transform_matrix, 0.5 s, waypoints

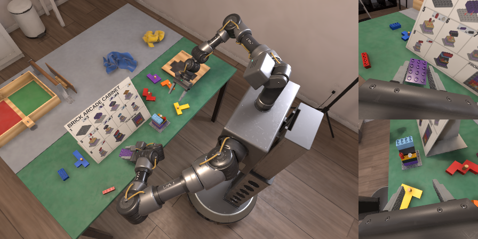R 522 -107 95, 9 70 -70, 99 -13 0, 72. L 528 355 107, 79 28 -55, 33 -95 -1, 47. Base. Camera 67 609 1297, 25 -43 -87, -84 -55 3
right matrix: 0.089 0.992 0.093 0.522 0.698 -0.129 0.704 -0.107 0.710 0.002 -0.704 0.095; gripper: 0.072
left matrix: 0.520 0.325 0.790 0.528 0.172 -0.946 0.276 0.355 0.837 -0.008 -0.548 0.107; gripper: 0.047
base: 0.000 0.000 0.000

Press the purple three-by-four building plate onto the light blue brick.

left matrix: 0.545 0.002 0.839 0.525 -0.001 -1.000 0.002 0.152 0.839 -0.002 -0.545 0.128; gripper: 0.037
